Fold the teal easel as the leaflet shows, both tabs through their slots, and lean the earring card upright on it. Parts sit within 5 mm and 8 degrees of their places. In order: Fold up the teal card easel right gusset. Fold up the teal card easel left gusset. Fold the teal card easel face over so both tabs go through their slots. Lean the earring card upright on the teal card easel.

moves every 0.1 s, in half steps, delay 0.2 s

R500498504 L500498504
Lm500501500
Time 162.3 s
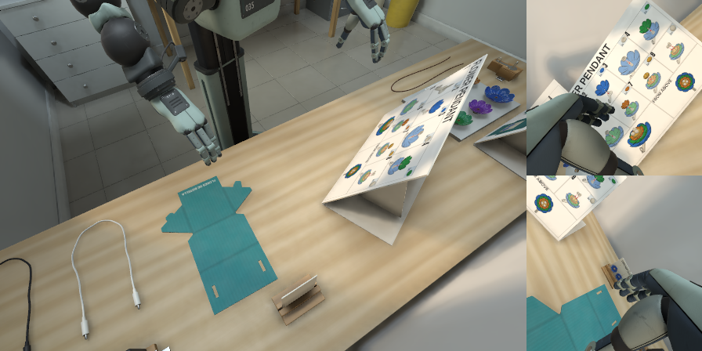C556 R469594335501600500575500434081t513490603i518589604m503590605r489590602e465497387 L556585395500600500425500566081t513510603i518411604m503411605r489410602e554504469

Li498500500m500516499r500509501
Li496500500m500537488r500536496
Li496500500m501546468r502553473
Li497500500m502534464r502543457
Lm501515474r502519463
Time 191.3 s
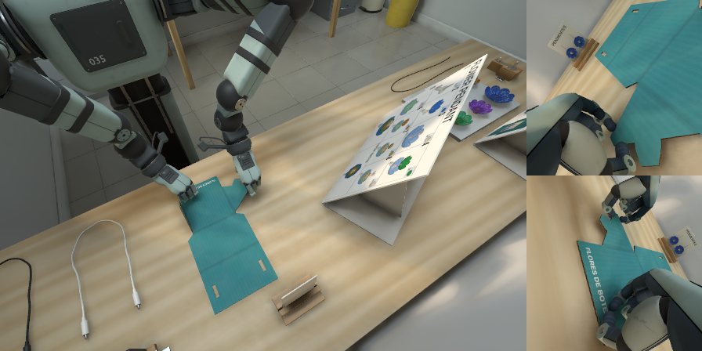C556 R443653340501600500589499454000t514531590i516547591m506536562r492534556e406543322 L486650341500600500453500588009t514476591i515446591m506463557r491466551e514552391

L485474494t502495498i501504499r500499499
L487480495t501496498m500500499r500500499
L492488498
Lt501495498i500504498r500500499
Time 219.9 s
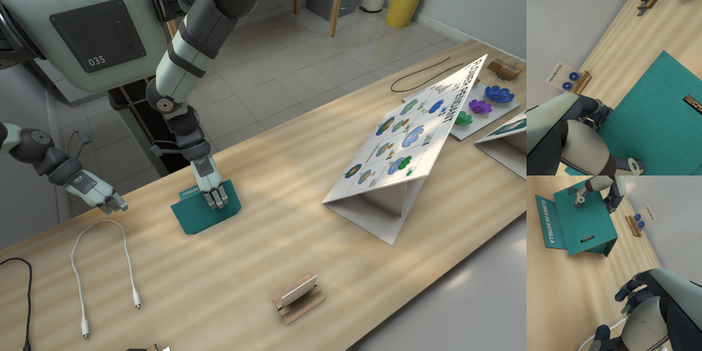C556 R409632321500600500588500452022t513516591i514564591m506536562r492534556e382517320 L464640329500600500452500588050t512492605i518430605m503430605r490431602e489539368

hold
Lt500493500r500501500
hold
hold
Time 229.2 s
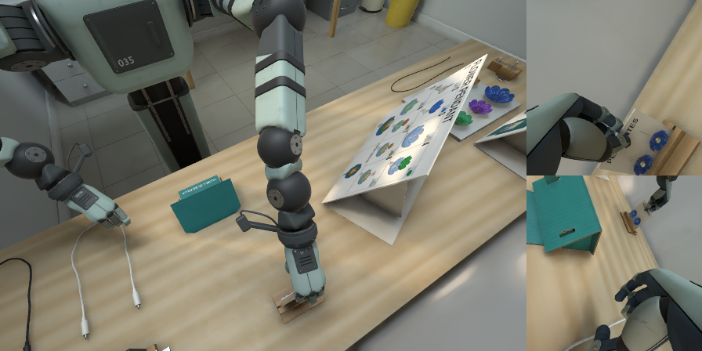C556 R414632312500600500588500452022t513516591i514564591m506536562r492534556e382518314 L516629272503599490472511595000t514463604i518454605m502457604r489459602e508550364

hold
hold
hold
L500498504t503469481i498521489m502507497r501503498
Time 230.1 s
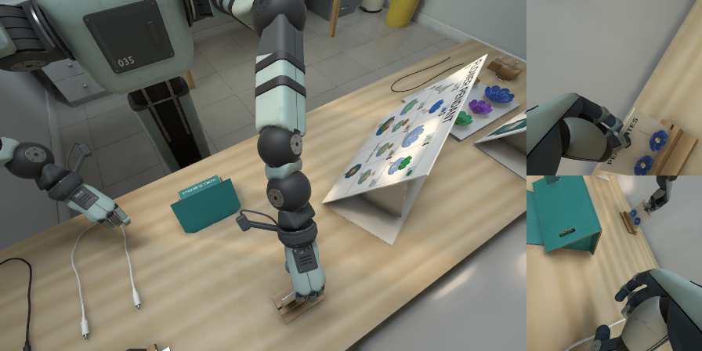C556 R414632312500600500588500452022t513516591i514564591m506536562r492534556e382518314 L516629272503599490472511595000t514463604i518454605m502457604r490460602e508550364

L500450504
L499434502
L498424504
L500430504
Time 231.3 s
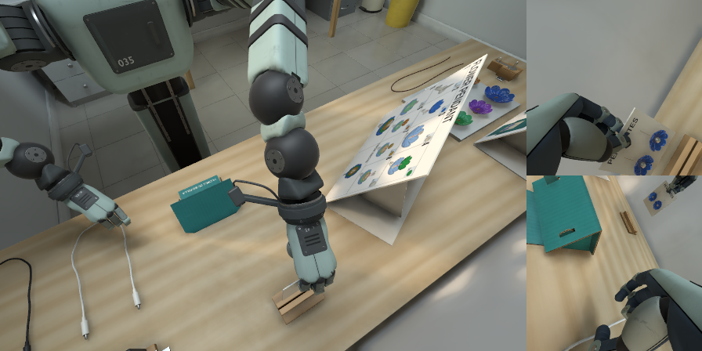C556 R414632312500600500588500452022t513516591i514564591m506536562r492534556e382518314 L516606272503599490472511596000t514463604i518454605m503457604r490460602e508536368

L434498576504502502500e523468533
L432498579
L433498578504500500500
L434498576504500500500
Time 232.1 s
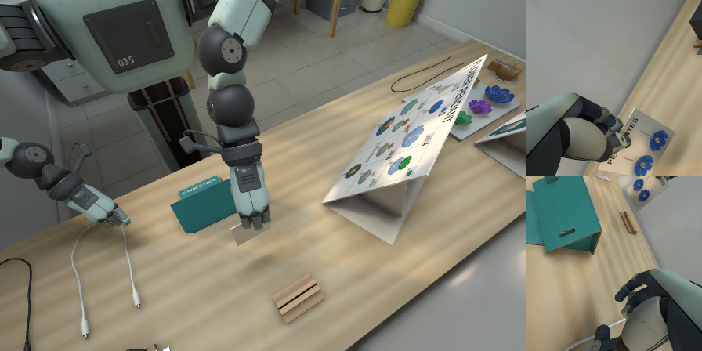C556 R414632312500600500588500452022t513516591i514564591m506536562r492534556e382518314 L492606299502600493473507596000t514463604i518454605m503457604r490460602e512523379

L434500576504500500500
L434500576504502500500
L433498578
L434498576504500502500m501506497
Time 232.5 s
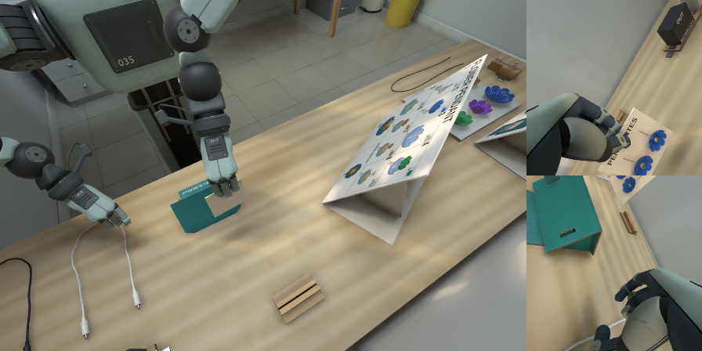C556 R414632312500600500588500452022t513516591i514564591m506536562r492534556e382518314 L477606315501600496474505596000t513463604i517454605m503457604r490460602e508517380

L434498576504500502500
L434500576
L438510573503500499500e425484482
L443522567504500500500
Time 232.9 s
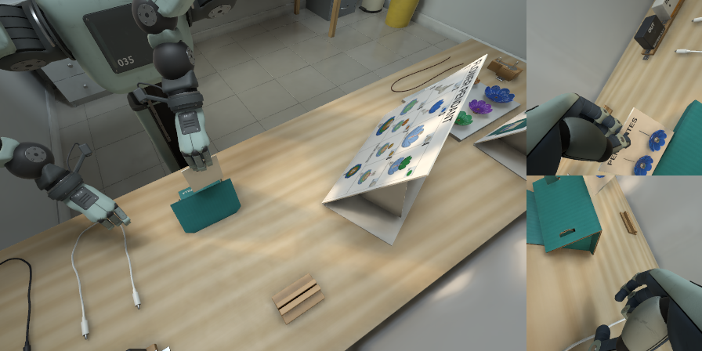C556 R414632312500600500588500452022t513516591i514564591m506536562r492534556e382518314 L463606331500600498475502597000t513463604i517454605m504457604r490460602e497510379

L464538542
L486548517
L499534506
hold
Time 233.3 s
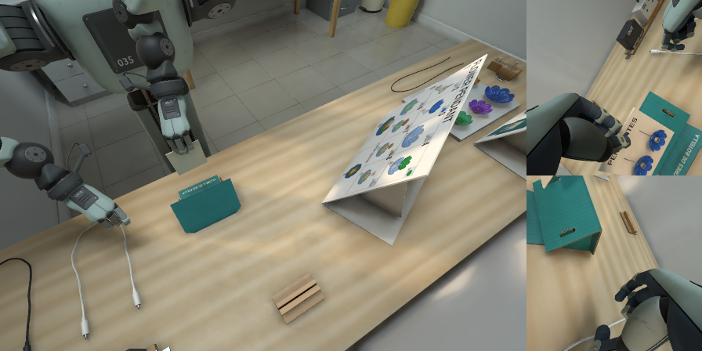C556 R414632312500600500588500452022t513516591i514564591m506536562r492534556e382518314 L451610344500600500475500597000t513463604i517454605m504457604r490460602e481509374

L501500503
hold
L500502500500502500500
L509522484504504505500
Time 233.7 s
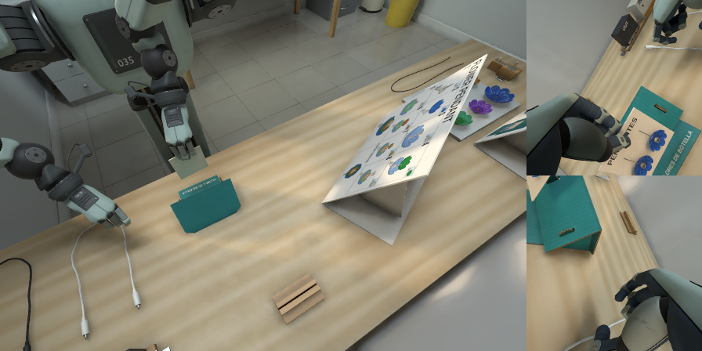C556 R414633312500600500588500452022t513516591i514564591m506536562r492534556e382518314 L450615344500600500475500597000t513463604i517454605m504457604r490460602e478512371

L518542471509506509500t501470482m500506497
L521552470509506509500
L516550479506502506500
L507538488
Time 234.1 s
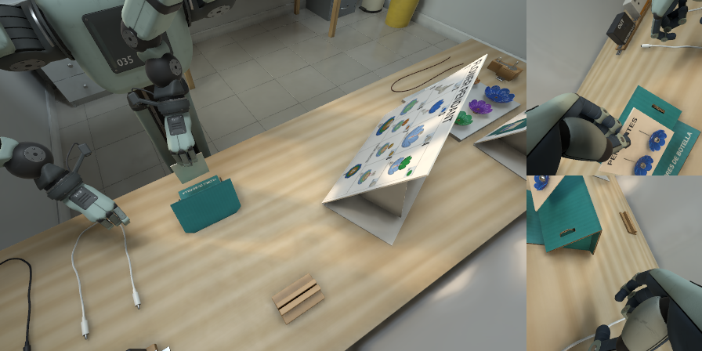C556 R414632312500600500588500452022t513516591i514564591m506536562r492534556e382518314 L452620341497600503478496597000t513463604i517454605m504457604r490460602e485517368

L501524494502500501500
L502514496502500501500
L503510499
hold
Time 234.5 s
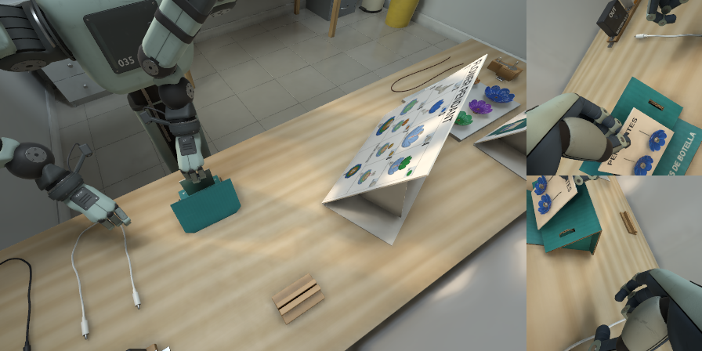C556 R414632312500600500588500452022t513516591i514564591m506536562r492534556e382518314 L454628337494600507479492597000t513463604i517454605m504457604r490460602e490525365

hold
hold
hold
L503500499
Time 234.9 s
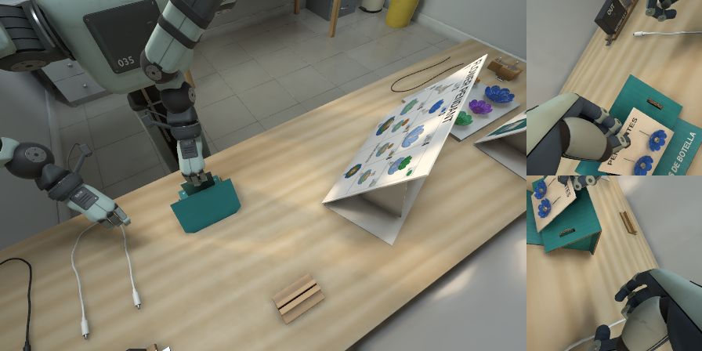C556 R414632312500600500588500452022t513516591i514564591m506536562r492534556e382518314 L454630336494600507479492597000t513463604i517454605m504457604r490460602e491526364

L505502496499502502500
L505502496
hold
hold
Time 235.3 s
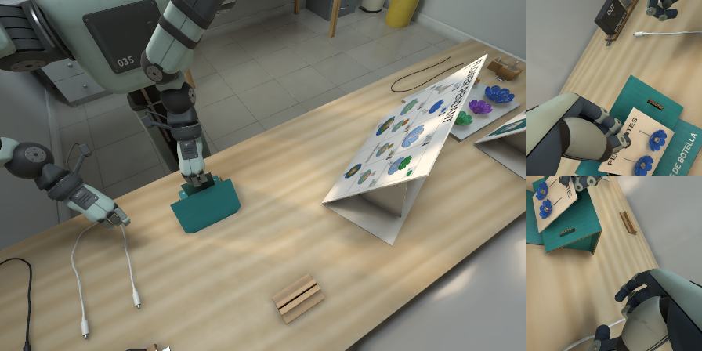C556 R414632312500600500588500452022t513516591i514564591m506536562r492534556e382518314 L455630336494600507479492597000t513463604i517454605m504457604r490460602e492527365

hold
Lt499484493i500512495m500503499r500502499
Lt501500500i500501500m500501500r500501500
Lt500501500i500499500m500499500r500499500
hold
Lt500500499i500499499m500499499r500498500
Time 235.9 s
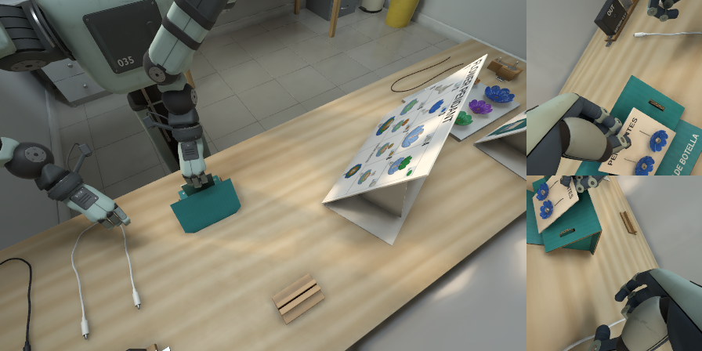C556 R414632312500600500588500452022t513516591i514564591m506536562r492534556e382518314 L455630335494600507480492598000t514464604i517453605m504456605r490460602e493527365

Lm500499500r500498500
Lt499504500i499495500m500495500r500495500
Lt499508500i500493500m500493500r500490500
Li500496500m499495500r500492500
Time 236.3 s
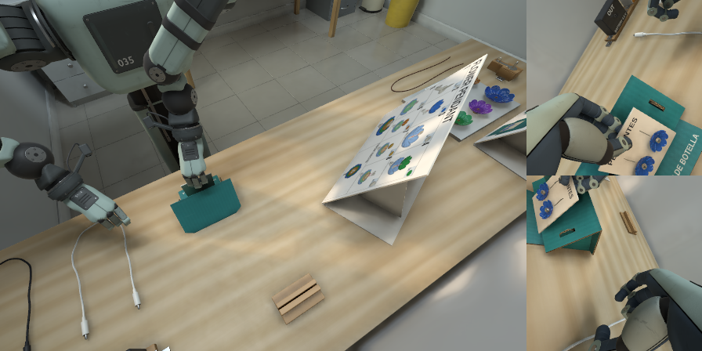C556 R414633312500600500588500452022t513516591i514564591m506536562r492534556e382518314 L455630335494600507480492598000t514466604i517451605m504455604r490458602e493527365

Li501499500r500494500
L501498503t500501501i501502501m499499501
L503494499
L504490497
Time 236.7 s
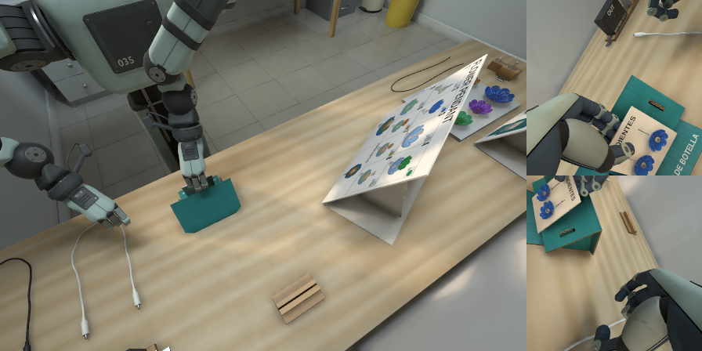C556 R414632312500600500588500452022t513516591i514564591m506536562r492534556e382518314 L455630335494600507480492598014t513473604i517446605m504449605r490449602e493527365

L503488495
L503486495
L505486496
L504482497
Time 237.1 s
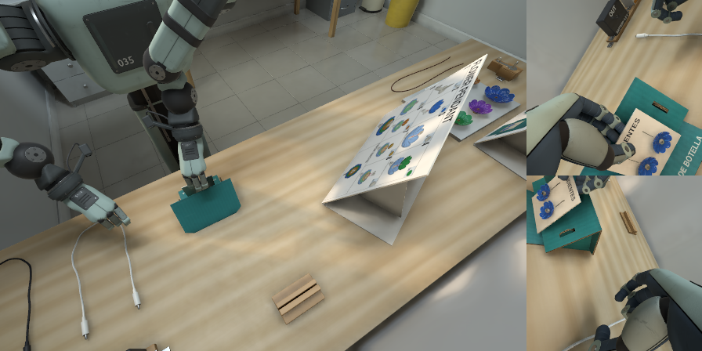C556 R414632312500600500588500452022t513516591i514564591m506536562r492534556e382518314 L455629334494600507479492598013t513473605i518448606m503448605r490448602e494526366

L503474499e511486513
L502458505t500502500i500498500m500498500r499498501e512476520
L501440514t500506500i500495500m500494500r499494501e511458533
L505424528t500509500i500491500m500491500r500491500e514444551
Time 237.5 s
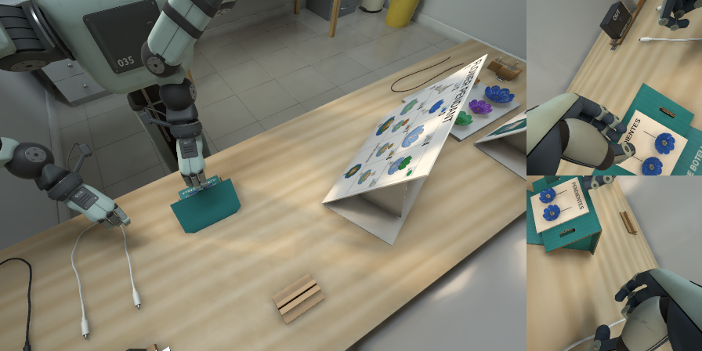C556 R414632312500600500588500452022t513516591i514564591m506536562r492534556e382518314 L456625333494600507480492598013t513473605i518448606m503448605r490448602e495523368

L511418547t500511500i500490500m500490500r500490500e521438566
L512434545t500509500i500492500m500492500r500492500e520454559
L507468524
L503494506
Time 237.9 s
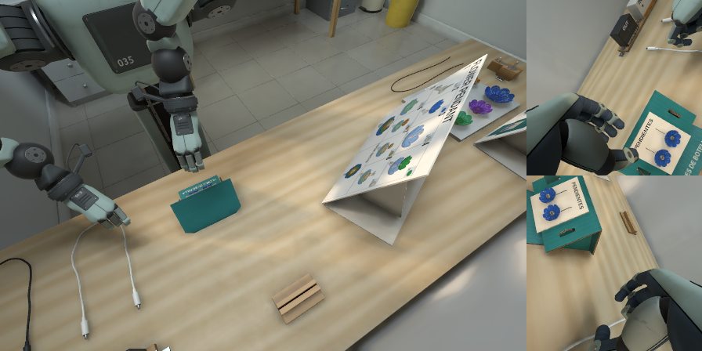C556 R414633312500600500588500452022t513516591i514564591m506536562r492534556e382518314 L457610338493600507480492598030t513482605i518439606m503439605r490439602e498511378

hold
hold
hold
hold
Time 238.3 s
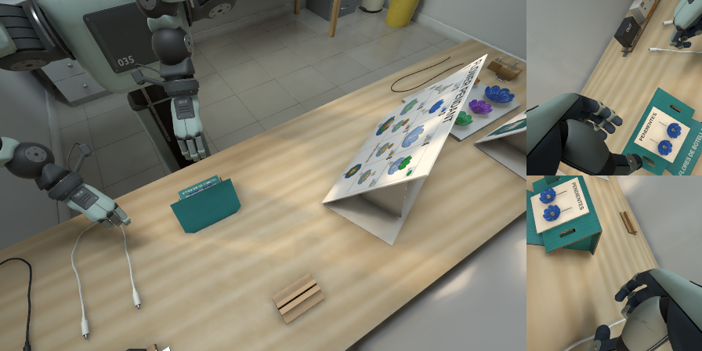C556 R414633312500600500588500452022t513516591i514564591m506536562r492534556e382518314 L458606341494600507480492598040t513487605i518435606m503435606r489434602e499509382

hold
hold
hold
hold
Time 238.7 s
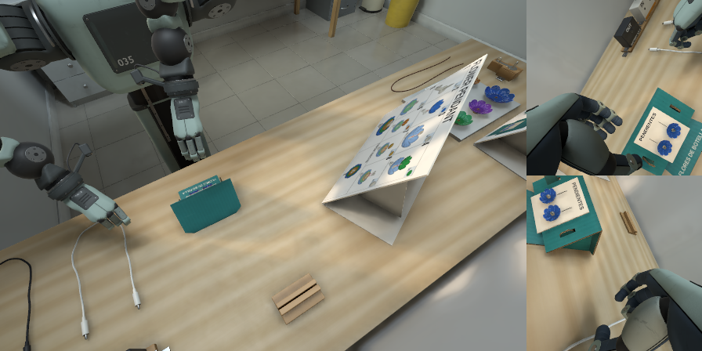C556 R414632312500600500588500452022t513516591i514564591m506536562r492534556e382518314 L458606341494600507480492598040t513487605i518435606m503434606r489434602e499509382

hold
hold
hold
hold
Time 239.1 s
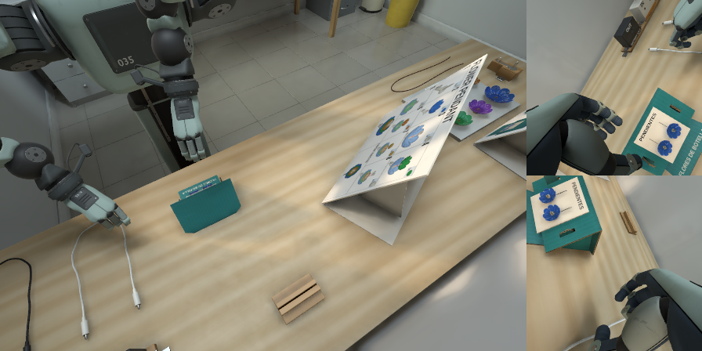C556 R414632312500600500588500452022t513516591i514564591m506536562r492534556e382518314 L458606341494600507480492598040t513487605i518435606m503434606r489434602e499509382

hold
hold
hold
hold
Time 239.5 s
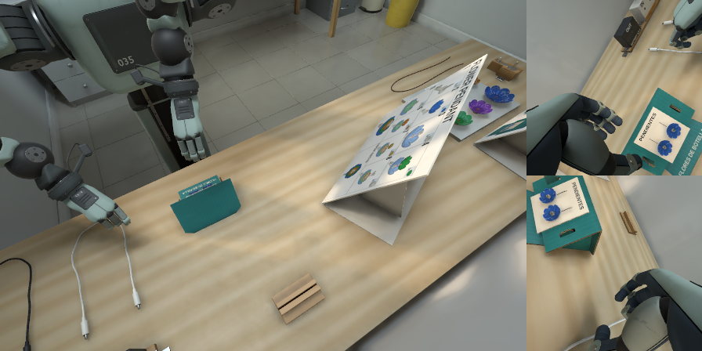C556 R414632312500600500588500452022t513516591i514564591m506536562r492534556e382518314 L458606341494600507480492598040t513487605i518435606m503434606r489434602e499509382

done
